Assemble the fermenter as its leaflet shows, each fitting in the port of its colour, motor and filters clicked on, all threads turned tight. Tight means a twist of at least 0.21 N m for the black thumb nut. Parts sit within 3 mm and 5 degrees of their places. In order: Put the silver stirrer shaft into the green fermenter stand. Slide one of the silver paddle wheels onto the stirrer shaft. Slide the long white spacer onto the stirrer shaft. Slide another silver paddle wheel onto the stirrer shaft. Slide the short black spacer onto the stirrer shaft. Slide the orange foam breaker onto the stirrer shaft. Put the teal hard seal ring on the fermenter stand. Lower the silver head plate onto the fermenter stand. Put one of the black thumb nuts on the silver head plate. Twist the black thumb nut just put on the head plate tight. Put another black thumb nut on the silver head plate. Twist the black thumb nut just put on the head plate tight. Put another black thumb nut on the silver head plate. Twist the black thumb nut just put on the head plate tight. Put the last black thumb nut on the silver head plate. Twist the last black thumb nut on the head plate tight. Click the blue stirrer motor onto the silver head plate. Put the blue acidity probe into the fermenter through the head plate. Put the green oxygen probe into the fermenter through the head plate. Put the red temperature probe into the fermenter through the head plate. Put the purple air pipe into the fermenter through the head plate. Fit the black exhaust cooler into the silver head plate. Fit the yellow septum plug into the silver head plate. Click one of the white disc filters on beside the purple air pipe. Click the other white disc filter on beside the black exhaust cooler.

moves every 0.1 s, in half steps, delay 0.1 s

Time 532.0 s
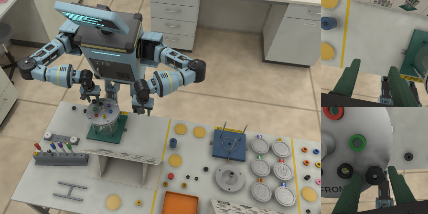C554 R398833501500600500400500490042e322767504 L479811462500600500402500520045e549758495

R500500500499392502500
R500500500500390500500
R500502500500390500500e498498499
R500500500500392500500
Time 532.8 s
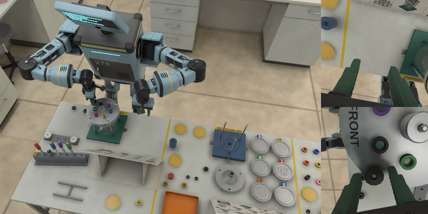C554 R398833501499600499517500402042e322767504 L479811462500600500402500520045e549758495

R500500500499390502500
R500500500498390499500
R500500500498392499500e496496503
R500500500500392500500
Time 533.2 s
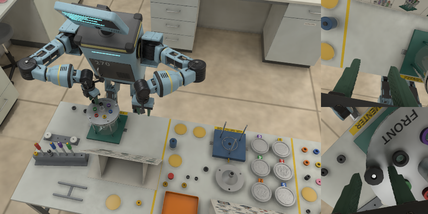C554 R398833501500600499589500455042e322766504 L479811462500600500402500520045e549758495

R500500500500390500500
R500502500500390500500
R500500500498392499500e499494502
R500500500498392499500
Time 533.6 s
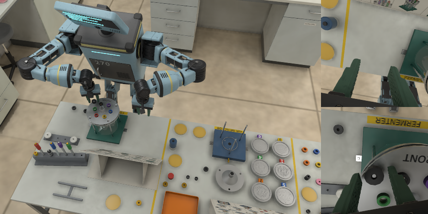C554 R398833501500600499594500535042e322766504 L479811462500600500402500520045e549758495

R500498500499392502500
R500502500499390502500
R500502500500398500500
R500506500500438500500
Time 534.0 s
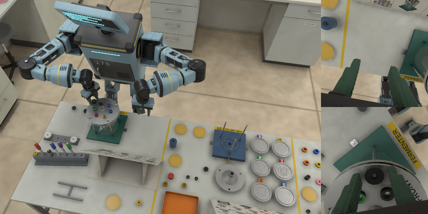C554 R398834501500600499539501592042e322766504 L479811462500600500402500520045e549758495

R500508500500478500500
R500506500
R500502500
R500502500500500500477
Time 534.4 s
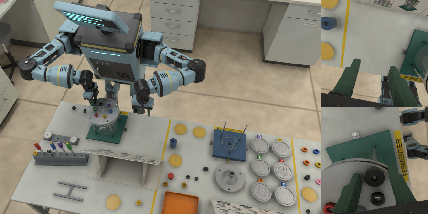C554 R398835501500600499521501598042e322767504 L479811462500600500402500520045e549758495

Re500492500
hold
hold
R500498500500508500500
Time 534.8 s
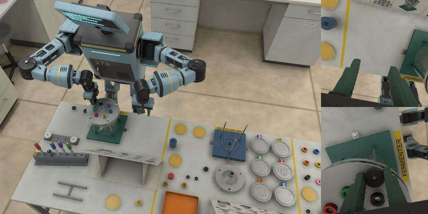C554 R398835501500600499521501598028e322766504 L479811462500600500402500520045e549758495

R500498500500546500500
R500498500500586500500
R500498500500604500500
R500498500500606500500e500498500
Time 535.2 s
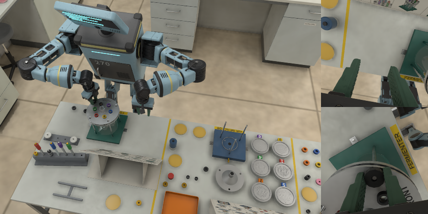C554 R398835501500600499552501585028e322767504 L479811462500600500402500520045e549758495

R500498500500606500500
R500498500500608500500
R500498500500606500500e501500498
R500498500501606498500
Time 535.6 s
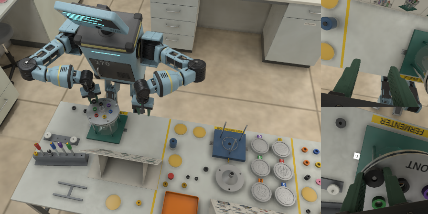C554 R398835501500600498599501511028e322767504 L479811462500600500402500520045e549758495

R500498500501608498500
R500498500501608498500e502498501
R500498500501608498500
R500498500501608498500
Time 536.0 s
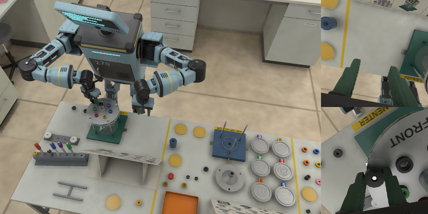C554 R398835501499600499576500436028e322768504 L479811462500600500402500520045e549758495

R500498500501606498500
R502498501501606498500e500500500
R502498501501608498500
R502498501501608498500
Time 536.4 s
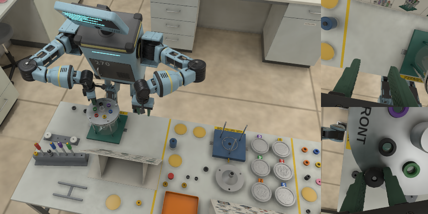C554 R398835501499600499517499401028e322768504 L479811462500600500402500520045e549758495

R501498498501608498500
R501498498501608498500e499498502
R501498498501608498500
R501498498501608498500
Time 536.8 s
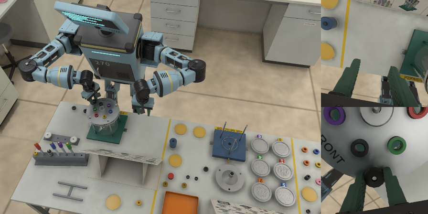C554 R398835501499600499432499427028e322769504 L479811462500600500402500520045e549758495

R501498498501608498500
R501498498501608498500e497500501
R501498498501606498500
R501498498501600498500
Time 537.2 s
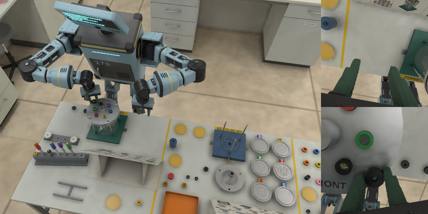C554 R398835501499600500400499498028e322770504 L479811462500600500402500520045e549758495

R501498498501564498500
R500498500500524500500
hold
hold
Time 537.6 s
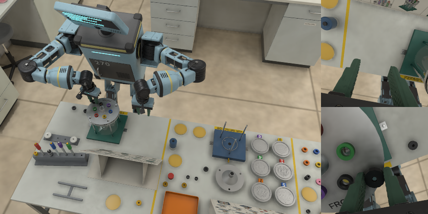C554 R398835501500600500406500534028e321771504 L479811462500600500402500520045e549758495

hold
R502498501500502500516
hold
R500498500
hold
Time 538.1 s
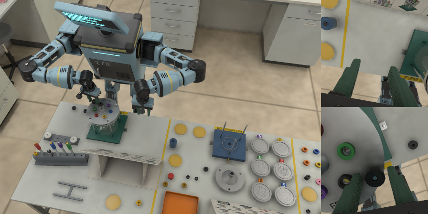C554 R398835501500600499406500535044e322771504 L479811462500600500402500520045e549758495

hold
hold
R496482503502494501500
R493464506503486499504
R487468509501476498500
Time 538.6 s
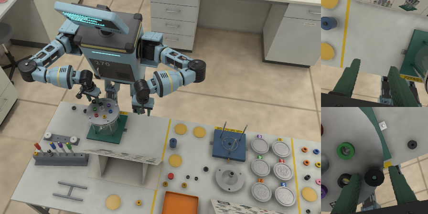C554 R398833501500600500406500534044e321770504 L479811462500600500402500520045e549758495

R481484513500468500500e480484515
R478494514500466500500
R478498514500464500500
R478502514500464500500
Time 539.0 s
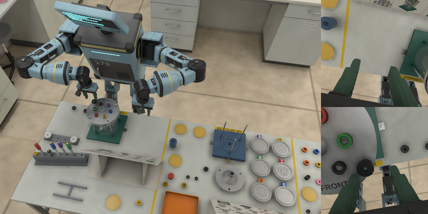C554 R393829504500600500400500509048e316767508 L479811462500600500402500520045e549758495

R478502514500464500500
R478504514500464500500
R480508515500464500500
R481514513500464500500
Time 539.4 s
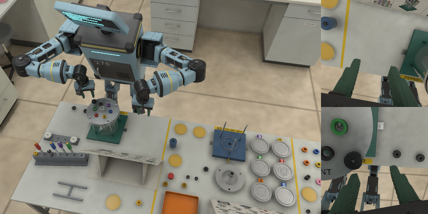C554 R388829507500600501402500481048e311768512 L479811462500600500402500520045e549758495

R479520512500464500500
R478534514500464500500
R478548514499466502500e485522513
R478564514499466502500e485530513
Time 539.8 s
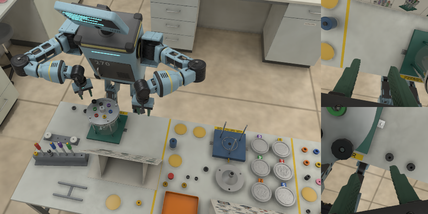C554 R384836510500600501411500455048e307772515 L479811462500600500402500520045e549758495

R478574514500464500500e484538515
R480578515500464500500
R478578514498464499500
R478578514498464499500
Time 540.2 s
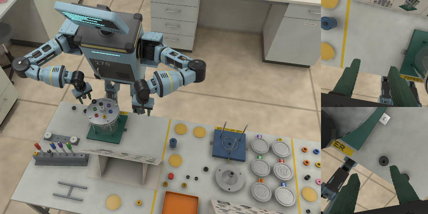C554 R379852513499600501426500433048e304781519 L479811462500600500402500520045e549758495

R477578516500464500500
R480576515500466500500
R481572513500468500500e497526512
R484556510500474500500e499518506
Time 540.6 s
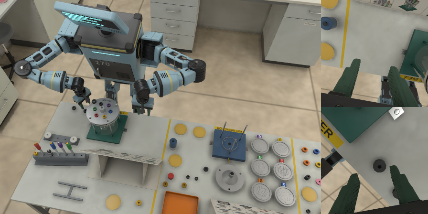C554 R375867516499600501444500417048e303788522 L479811462500600500402500520045e549758495

R490538506498482499500e500512504
R496520505e500508504
R497506501500498500500
hold
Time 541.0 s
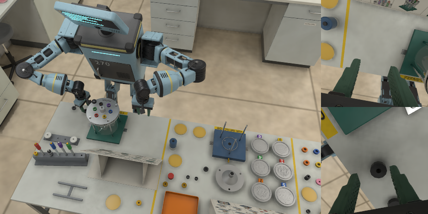C554 R373876517500600500456500410048e303791523 L479811462500600500402500520045e549758495

R500500500
hold
hold
R495516497500494500500
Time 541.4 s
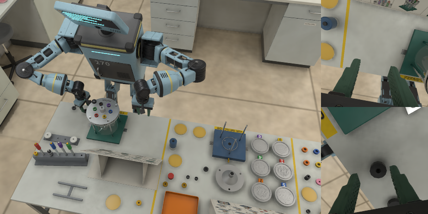C554 R373876517500600501456500410048e303791523 L479811462500600500402500520045e549758495

R489532495500488500500
R490536498500490500500
R496532500
R500520500
